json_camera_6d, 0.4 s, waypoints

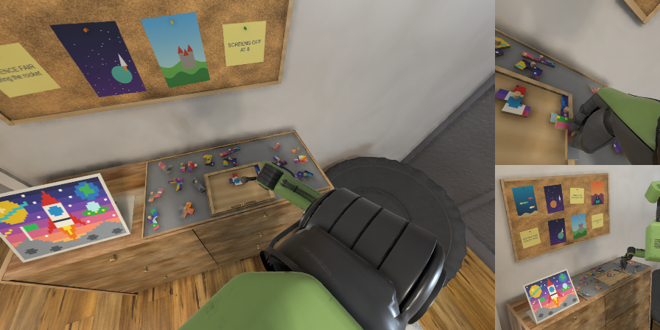R 73 64 764, 4 59 81, 12 -80 58, 5, tips 15 38 125, 24 56 126, 6 58 125, -10 40 62. Base. Head -40 52. Camera 712, 0 -62 -79
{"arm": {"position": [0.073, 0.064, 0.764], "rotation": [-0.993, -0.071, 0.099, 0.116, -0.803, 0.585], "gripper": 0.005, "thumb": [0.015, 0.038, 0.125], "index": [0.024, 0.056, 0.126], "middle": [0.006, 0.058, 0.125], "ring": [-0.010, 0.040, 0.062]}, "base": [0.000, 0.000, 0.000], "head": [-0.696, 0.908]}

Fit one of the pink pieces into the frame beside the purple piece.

{"arm": {"position": [0.071, 0.077, 0.782], "rotation": [-0.993, -0.073, 0.097, 0.117, -0.800, 0.589], "gripper": 0.000, "thumb": [0.016, 0.041, 0.123], "index": [0.024, 0.054, 0.126], "middle": [0.006, 0.056, 0.125], "ring": [-0.010, 0.040, 0.063]}, "base": [0.000, 0.000, 0.000], "head": [-0.693, 0.907]}
